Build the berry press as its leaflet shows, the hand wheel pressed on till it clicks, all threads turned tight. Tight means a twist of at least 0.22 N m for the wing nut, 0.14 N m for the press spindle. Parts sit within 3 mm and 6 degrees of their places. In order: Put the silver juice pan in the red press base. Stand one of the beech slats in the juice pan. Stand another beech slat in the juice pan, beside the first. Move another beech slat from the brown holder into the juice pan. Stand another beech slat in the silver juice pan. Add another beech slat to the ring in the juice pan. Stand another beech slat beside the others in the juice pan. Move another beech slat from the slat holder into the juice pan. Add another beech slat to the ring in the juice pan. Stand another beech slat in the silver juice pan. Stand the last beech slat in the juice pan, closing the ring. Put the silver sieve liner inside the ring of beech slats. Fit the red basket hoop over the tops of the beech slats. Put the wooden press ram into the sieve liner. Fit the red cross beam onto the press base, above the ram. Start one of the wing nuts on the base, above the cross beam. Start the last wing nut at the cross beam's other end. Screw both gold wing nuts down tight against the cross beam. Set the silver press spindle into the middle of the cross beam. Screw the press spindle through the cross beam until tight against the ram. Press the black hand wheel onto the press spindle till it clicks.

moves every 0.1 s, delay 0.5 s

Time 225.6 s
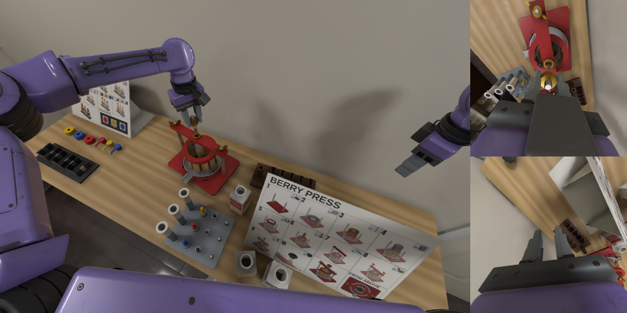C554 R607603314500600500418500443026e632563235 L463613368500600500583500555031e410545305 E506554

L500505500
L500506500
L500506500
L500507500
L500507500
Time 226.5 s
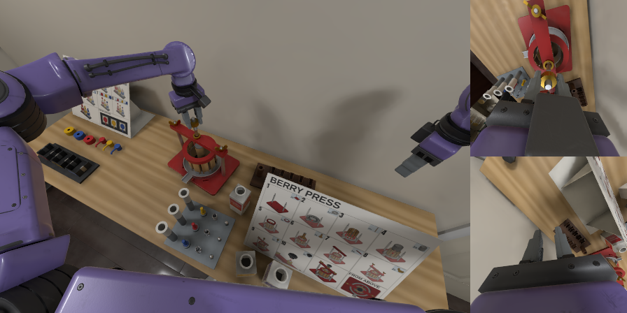C554 R607603314500600500418500443026e632563235 L463616368500600499584500555031e410546305 E506554

L500506500
L500506500
L500507500
L500507500
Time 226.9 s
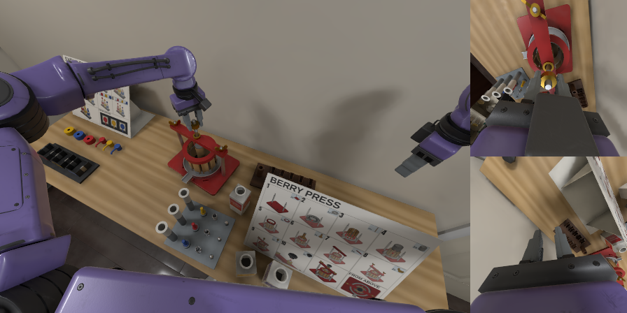C554 R607603314500600500418500443026e632563235 L463619368500600499584500555031e410547306 E506554

L500507499
L499507499e498505501
L499507499e498505501
L500507500e498506501
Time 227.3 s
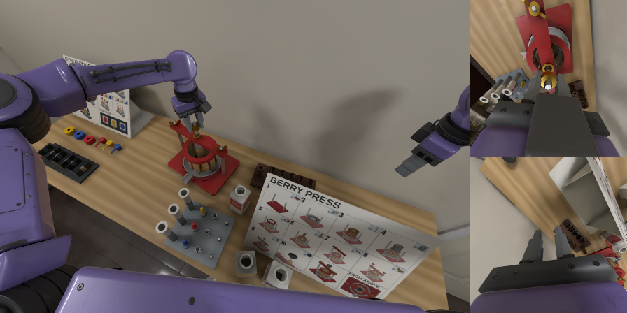C554 R607603314500600500418500443026e632563235 L463621368500600499584500555031e410548306 E506554

L500506500
L501505500
L500499500
hold
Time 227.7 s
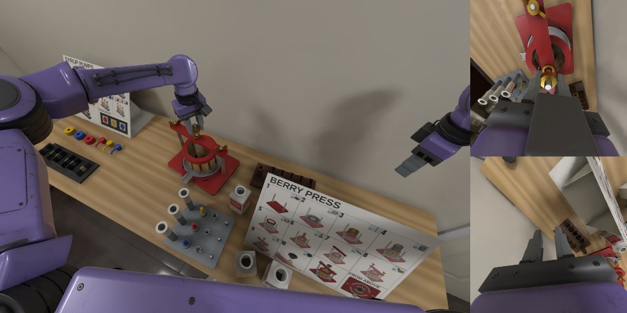C554 R607603314500600500418500443026e632563235 L463623368500600499584500555031e410549306 E506554

hold
hold
hold
hold
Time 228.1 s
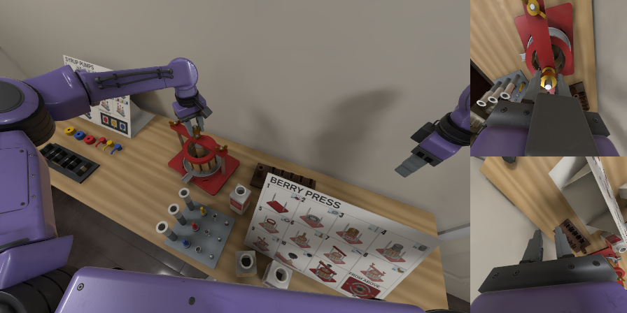C554 R607603314500600500418500443026e632563235 L463625369500600500584500555031e410550307 E506554

L501499500500523500507
L501499500500546500500e495511501
L501499500500566500500
L501499500500572500500e492517501
L501499500500573499500
L501499500500573499500e494518502
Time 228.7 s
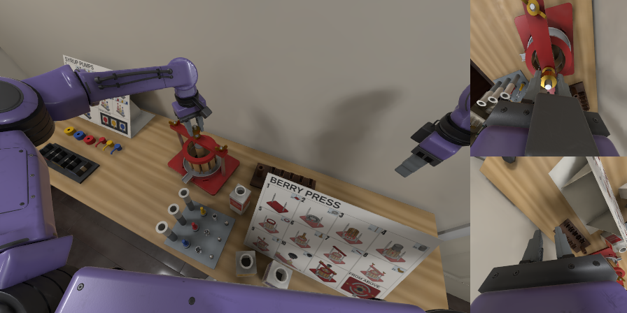C554 R607603314500600500418500443026e632563235 L463625368500600500584500555031e410550307 E506554

L501499500500573499500
L501499500500574499500e494520501
L501499500500574499500
L501499500500573499500
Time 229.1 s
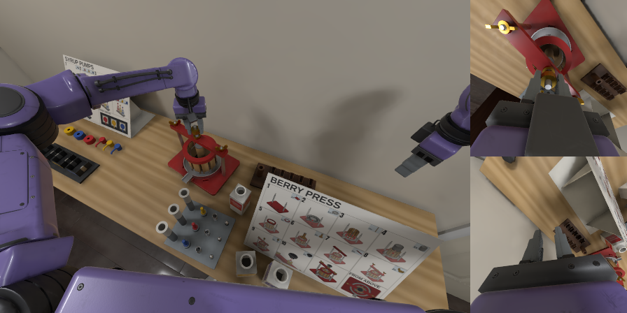C554 R607603314500600500418500443026e632563235 L463625368500600500600500498031e408554307 E506554

L501499500500573499500e497517501
L501499499500573500500
L502499499500573500500
L502499499500573500500e500515501
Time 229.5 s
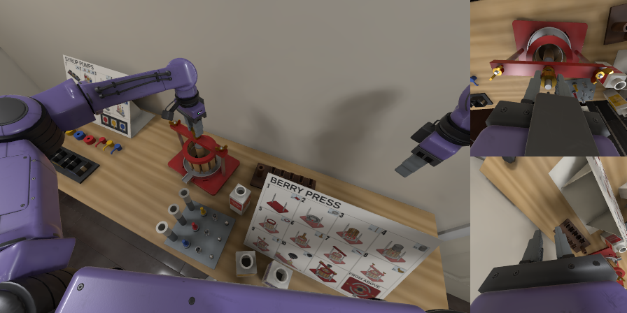C554 R607603314500600500418500443026e632563235 L463625368500600500565500424031e406559308 E506554

L502499499500573499500
L502499499500573499500e499518501
L502499499500573499500
L502499499500573499500e500516500
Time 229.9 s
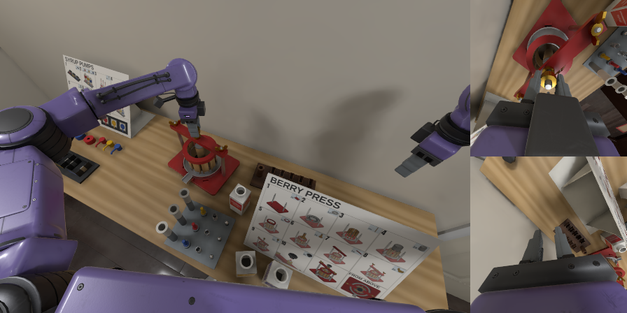C554 R607603314500600500418500443026e632563235 L463625368500600500488500401031e405565308 E506554

L501499499500573499500
L501500499500566500510
L501499499500527500509e502507501
L501500499500482500500
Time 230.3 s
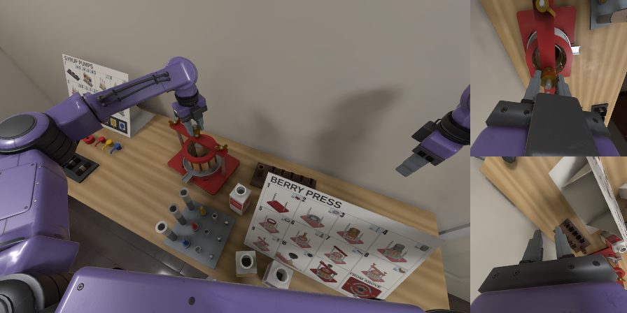C554 R607602314500600500418500443026e632563235 L463624368500600500418500443031e405569308 E506554

L500501500500446500500
L500501500500431500500e499488501
L499500500500428500500
L500499500500427500500
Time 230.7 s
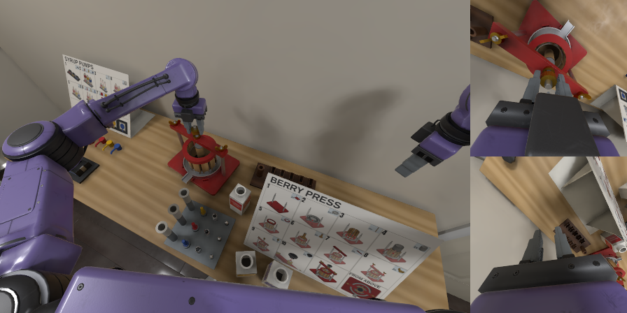C554 R607603314500600500418500443026e632563235 L463625368500600500402500521041e405574308 E506554

L500499500500427500500e501484500
L500500500500427500500
L500500500500427500500e502486500
L500500500500427500500
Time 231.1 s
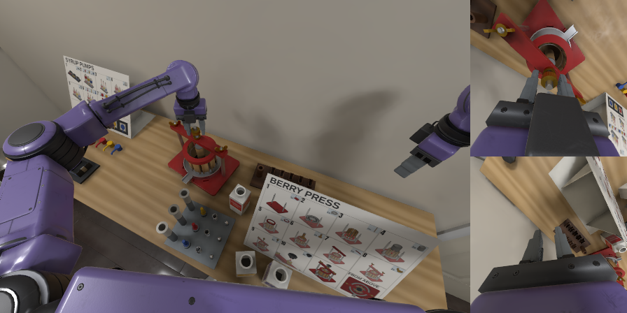C554 R607604314500600500418500443026e632563235 L463626368500600500401500485040e405573308 E506554

L500499500500427500500e501488499
L499500499500427500500
L499499499500427500500
L499500500500427500500e503485499
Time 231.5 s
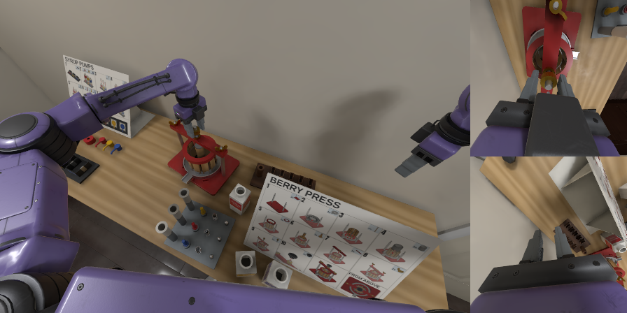C554 R607603314500600500418500443026e632563235 L463625368500600500444500417040e405567308 E506554

L500499500500427500500
L500500500499427500500e505485499
L500499500500427500500
L500500500500427500500e507483499
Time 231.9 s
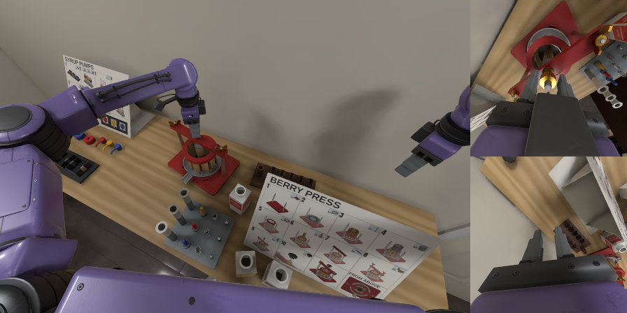C554 R607603314500600500418500443026e632563235 L463625368500600500524500403040e406563308 E506554

L500500500500427501500e508484499
L500500500500435500488
L500500500500473500500
L499500500500518500500e496506500
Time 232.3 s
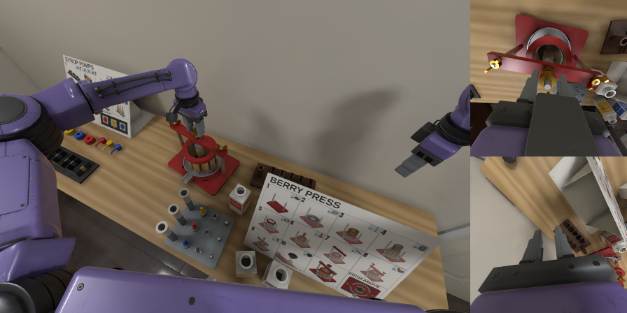C554 R607603314500600500418500443026e632563235 L463625368500600500588500453040e407557308 E506554

L500500500500554500500
L501500500500569500500e492519502
L501500500500573499496
L501500500499574499500e494518501
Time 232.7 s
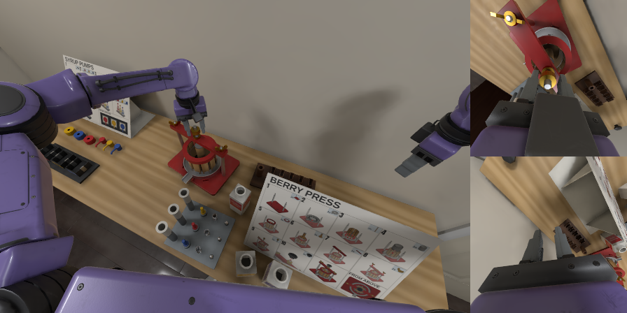C554 R607603314500600500418500443026e632563235 L463625368500600500594500533039e409552307 E506554

L501500500499574499500
L501500500500574500500e495518501
L501500500500573499500
L502500500500573499500e496519501
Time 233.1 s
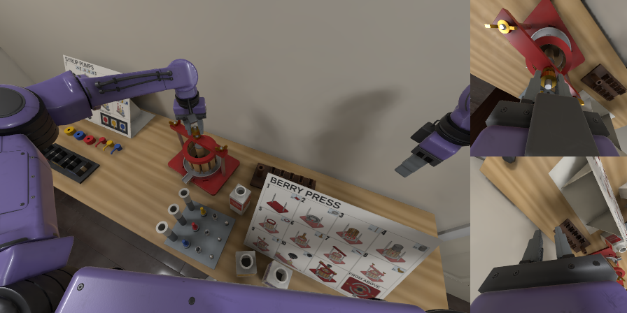C554 R607603314500600500418500443026e632563235 L463626368500600500600500498031e408554307 E506554

L502500500500573499500
L502500500500574499500e498517501
L502500499500574499500
L502500499499574499500e498517500
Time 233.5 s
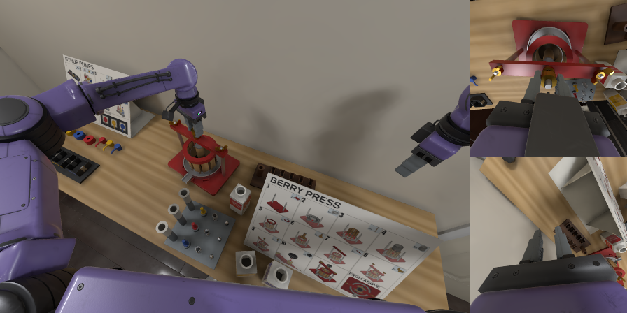C554 R607603314500600500418500443026e632563235 L463626368500600500566500425031e407560308 E506554

L502500499499574499500
L502500499499574499500e500517501
L502500499500574499500
L502499499500573500500e501517500
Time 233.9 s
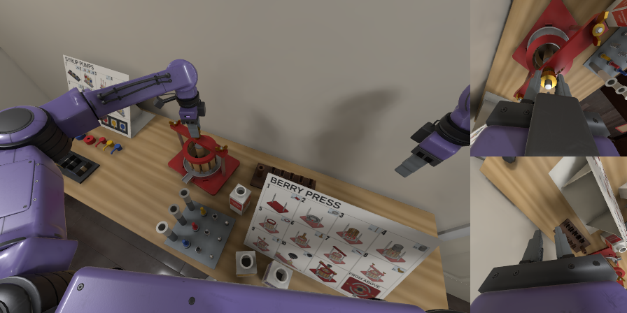C554 R607603314500600500418500443026e632563235 L463626368500600500488500401031e406565308 E506554

L502499499500573499500
L502499499500570499500
L501499499500551499500
hold
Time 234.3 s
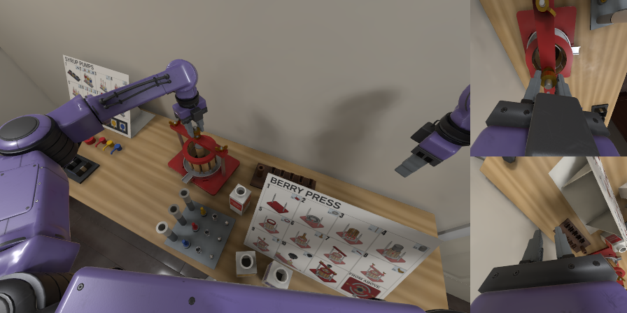C554 R607603314500600500418500443026e632563235 L463626368500600500418500442031e405570308 E506554

L501499499500510500500
Le501505500
hold
hold
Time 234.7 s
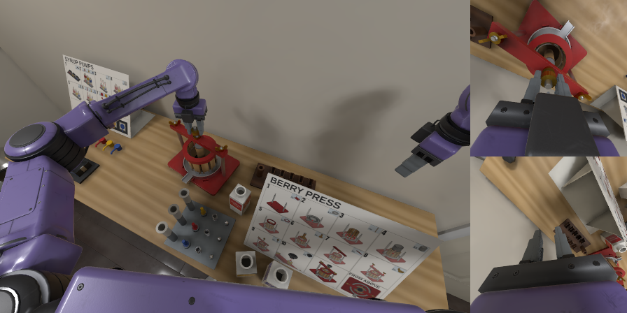C554 R607603314500600500418500443026e632563235 L463626368500600500402500521031e405575308 E506554

hold
hold
L501499499500477500510
L501499499500453500509
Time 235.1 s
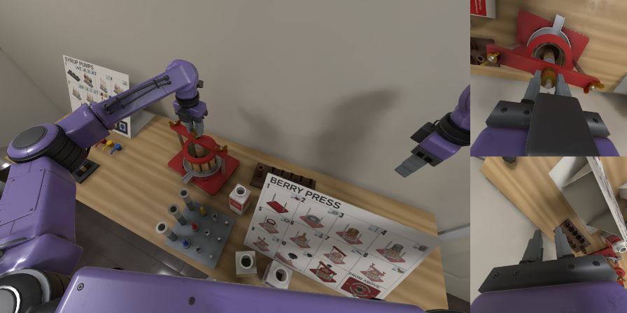C554 R607603314500600500418500443026e632563235 L463626368500600500410500545031e405576308 E506554

L501499499500434500500e498485500
L500500500500428500500
L499500500500427500500e499489500
L499500500500427500500
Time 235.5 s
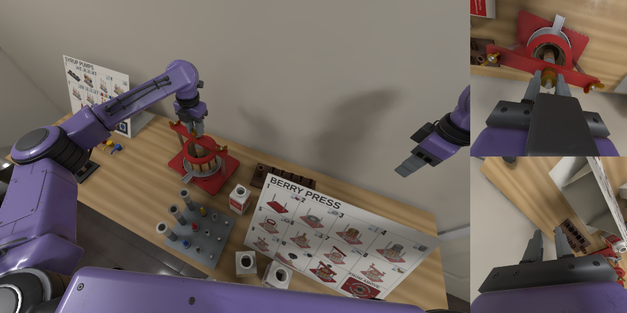C554 R607603314500600500418500443026e632563235 L463626368500600500411500545031e405577308 E506554

L499500500500427500500
L500500500500427501500e502485500
L500499500500427501500
L500500500500427501500e503486500
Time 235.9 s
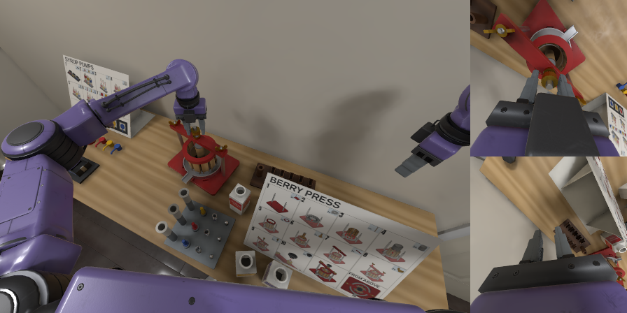C554 R607603314500600500418500443026e632563235 L463625368500600500401500486040e405572308 E506554

L500499500500427500500
L500500500500427500500e502486499
L500499500500427500500
L499500500500427500500e502488499
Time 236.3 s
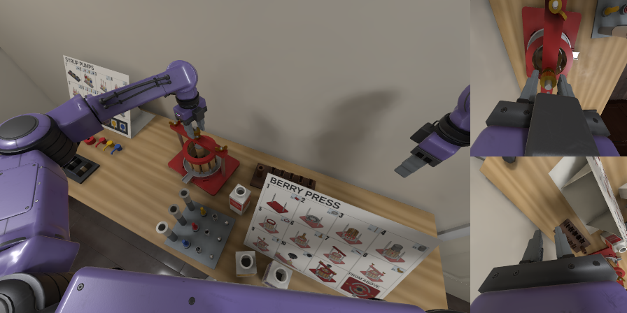C554 R607603314500600500418500443026e632563235 L463626368500600500444500417040e405568308 E506554

L499500500500427500500
L500500499500427500500
L500499500500427500500e506483499
L500499500500427500500
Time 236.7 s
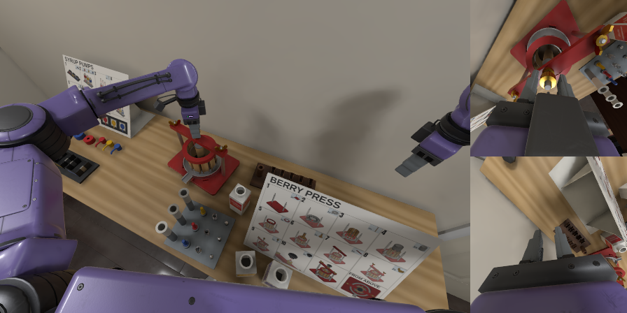C554 R607603314500600500418500443026e632563235 L463626368500600500524500403040e406562308 E506554

L500500500500427500500e506485499
L500500500500435500488
L500500499500473500500
L500500500500518500500e498506501
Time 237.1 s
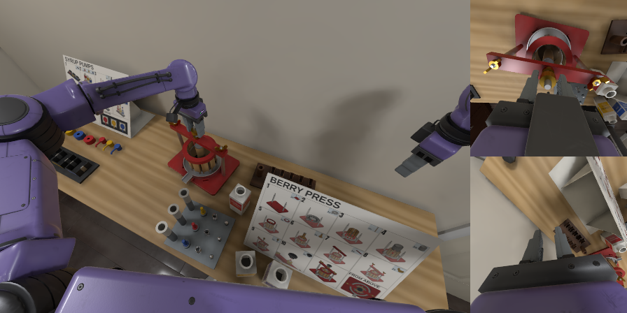C554 R607603314500600500418500443026e632563235 L463626368500600500588500453040e407558308 E506554

L501500500500554500500
L501500500500569500500e493519502
L501500500500573500496
L501500500500574499500e493519501
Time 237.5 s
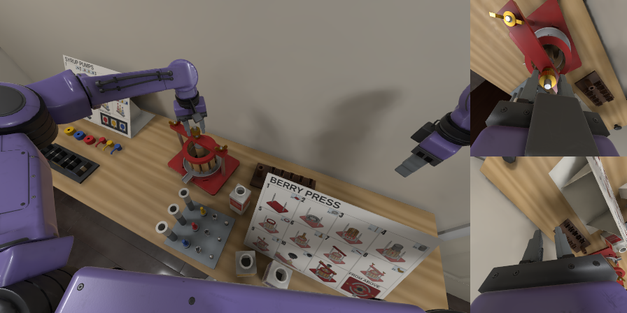C554 R607603314500600500418500443026e632563235 L463626368500600500594500533035e409552307 E506554

L501500500500574499500
L501500500500575499500e494520501
L501500500500575500500
L501500500500574499500e496519501
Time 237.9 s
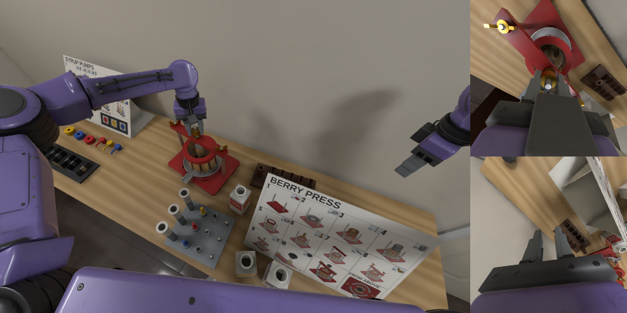C554 R607603314500600500418500443026e632563235 L463626368500600500600500499031e408555307 E506554

L502500500499574499500
L502500500499574499500e499516501
L502500499500574500500
L502500499500574499500e499517501
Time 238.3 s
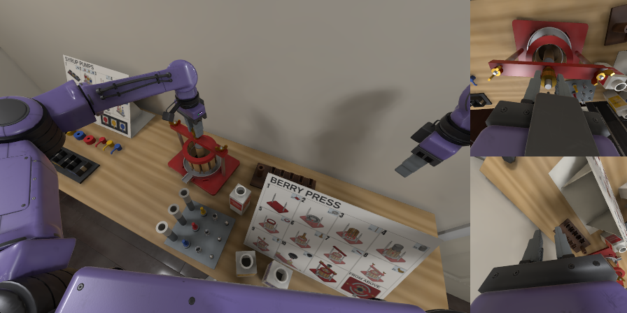C554 R607603314500600500418500443026e632563235 L463626368500600500566500425031e406560308 E506554

L502500499500574499500
L502499499500574499500e499517501
L502499499500574499500
L502499499500574499500e500516500
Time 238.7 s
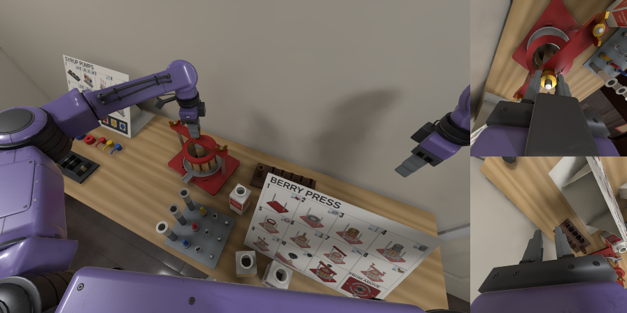C554 R607603314500600500418500443026e632563235 L463626368500600500488500401031e406565308 E506554

L502499499500574499500
L501499499500567499510e501517500
L501499499500528500509
L500500499500483500500
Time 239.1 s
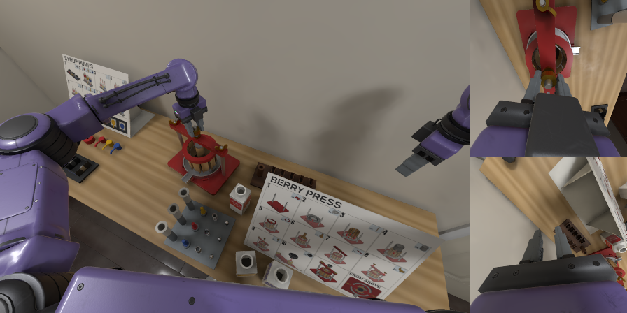C554 R607602314500600500418500443026e632563235 L463626368500600500419500442031e405569308 E506554

L500501500500446500500e499489500
L499500500500431500500
L500500500500427500500e501487501
L500499500500427500500
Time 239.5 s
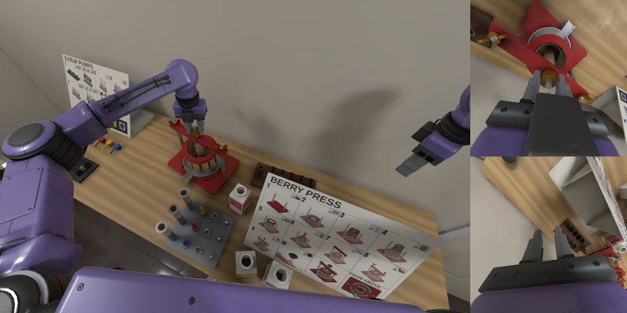C554 R607602314500600500418500443026e632563235 L463626368500600500402500521041e405574308 E506554

L500499500500427500500e501486500
L500499500500427500500
L499500500500427501500e503487501
L500500500500427500500
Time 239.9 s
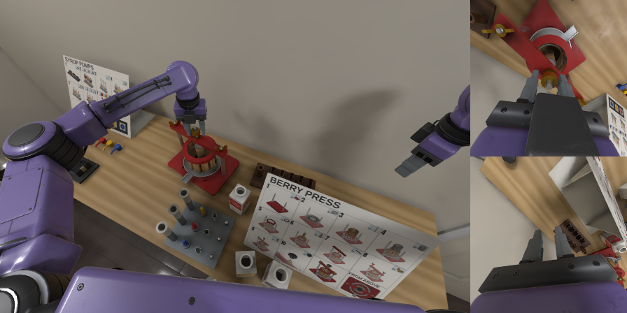C554 R607603314500600500418500443026e632563235 L463626368500600500401500486040e405573308 E506554

L500500500500427500500e502487500
L500500500500427500500
L500500500500427500500e503487500
L499500500500427500500
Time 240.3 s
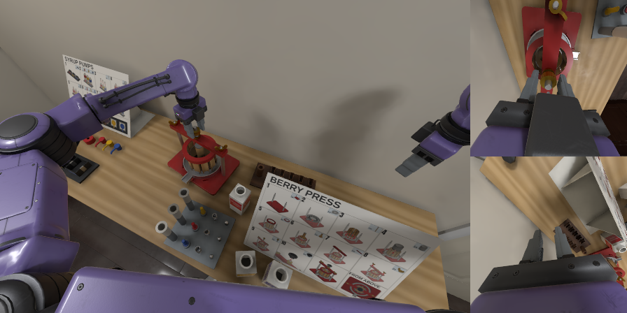C554 R607602314500600500418500443026e632563235 L463626368500600500445500417040e405568308 E506554

L499499500500427500500
L499499500500427500500e505483499
L500499500500427500500
L500500500500427500500e506485499
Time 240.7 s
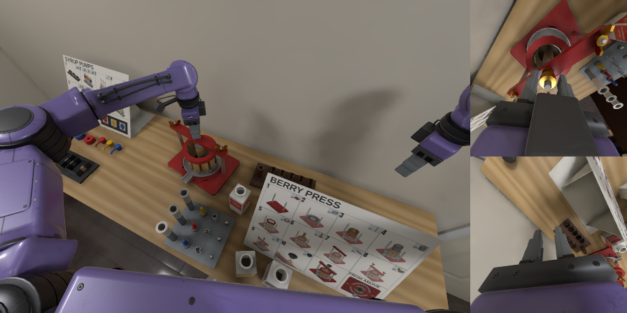C554 R607603314500600500418500443026e632563235 L463626368500600500525500403040e406563308 E506554

L500500500500427500500
L500500500500431500500e506487499
L500499500500450500500
hold
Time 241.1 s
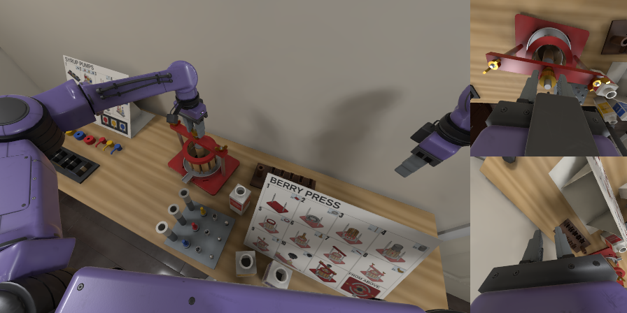C554 R607603314500600500418500443026e632563235 L463626368500600500588500453040e407558308 E506554

hold
hold
hold
L500500500500523500488
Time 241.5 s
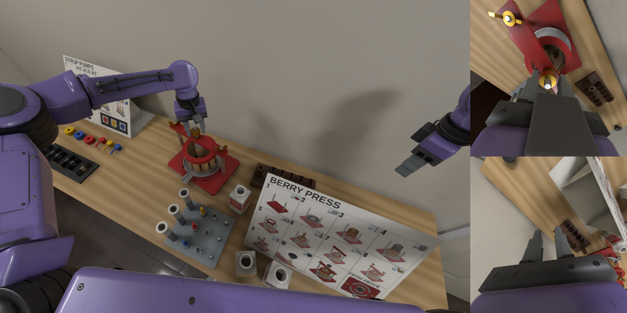C554 R607603314500600500418500443026e632563235 L463626368500600500594500534040e409552307 E506554

L500501499500547500500
L501501500500566499500e493517502
L501501500500572500500
L501501500500573500496e493520502
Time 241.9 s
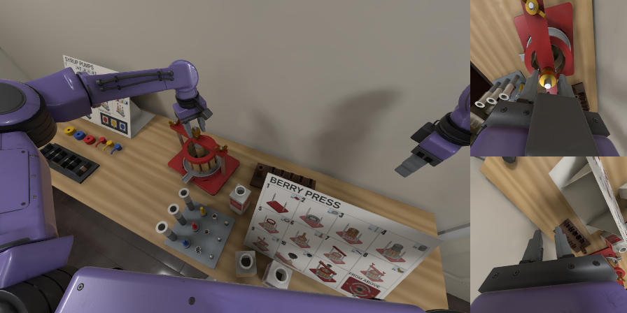C554 R607603314500600500418500443026e632563235 L463626368500600500583500555040e410551307 E506554

L501501500500573500500
L501501500500573500500e494520501
L501501500499573500500
L501501500499573500500
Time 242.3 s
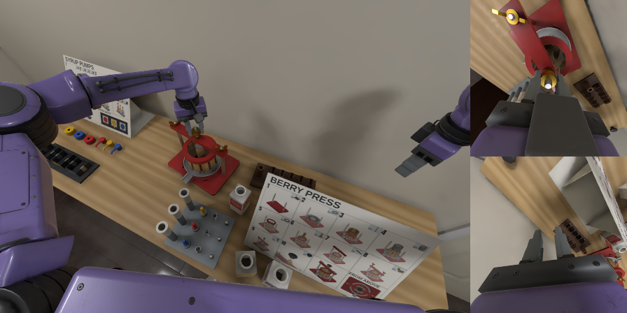C554 R607603314500600500418500443026e632563235 L463626368500600500598500518031e409553307 E506554

L501501500499574499500e498515501
L502501500500574499500
L502501499499574499500e497517500
L502501499500573499500
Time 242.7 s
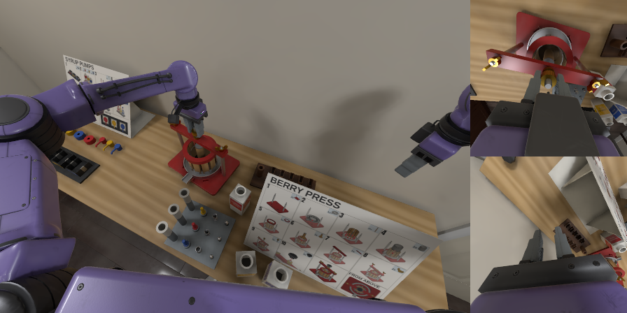C554 R607603314500600500418500443026e632563235 L463626368500600500580500440031e407559308 E506554

L502500499499573499500e499517501
L502500499499573499500
L502500499500574499500e499518501
L502500499500574499500
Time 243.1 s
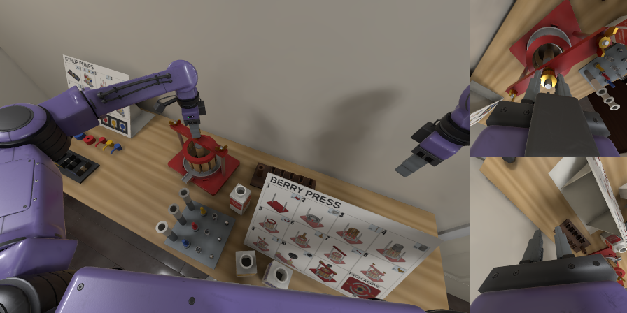C554 R607603314500600500418500443026e632563235 L463626369500600500509500400031e406564308 E506554

Re500500501 L502500499500574499500e500517500
L502500499500573499500
L501500499500566499510e501516500
L501500499500527499509
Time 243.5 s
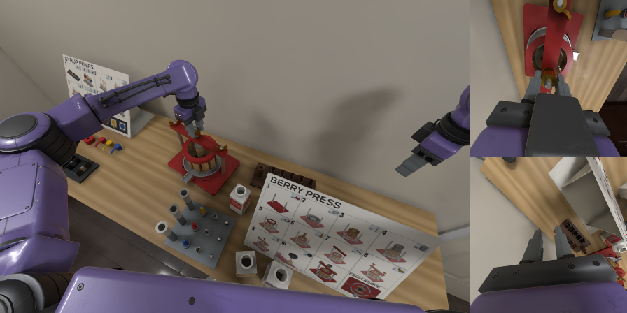C554 R607603314500600500418500443026e632563235 L463626368500600500432500427031e405569308 E506554

L501500499500482500500
L500500500500446500500e499490500
L500500500500431500500
L500500500500427500500e500488500
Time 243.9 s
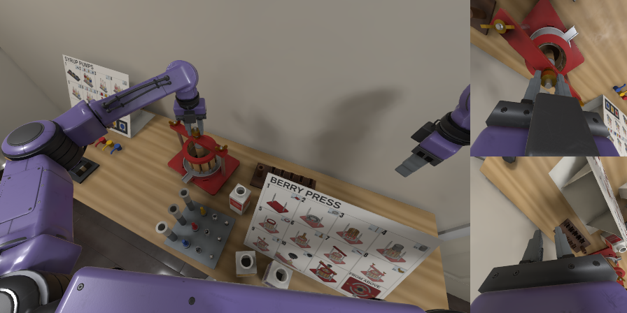C554 R607603314500600500418500443026e632563235 L463627368500600500400500502031e405574308 E506554

L500499500500427500500
L500500500500427500500e500488500
L500500500500427500500
L500500500500427500500
